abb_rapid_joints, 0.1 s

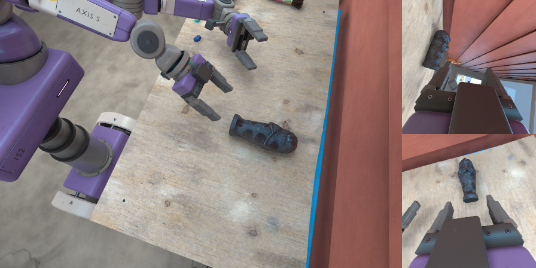R joints -66 86 -54 74 13 18 47, 601 157 134, 71 -6 -70, -7 -100 1, 80. L joints 51 97 82 26 -3 73 -6, 652 335 138, 64 -76 11, 11 24 96, 80. Torso joints 210. Camera 682 -138 622, -19 37 -91, 95 31 -7
T_ROB_R: MoveAbsJ [-66.3,86.1,-54.2,74.1,13.2,17.8,46.7], vmax, fine, tool0;
T_ROB_R: g_MoveTo 80.3;
T_ROB_L: MoveAbsJ [51.5,96.7,82.4,26.5,-2.7,73.1,-6.2], vmax, fine, tool0;
T_ROB_L: g_MoveTo 80.3;
Set_torso [209.8];

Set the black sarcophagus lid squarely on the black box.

Stop;
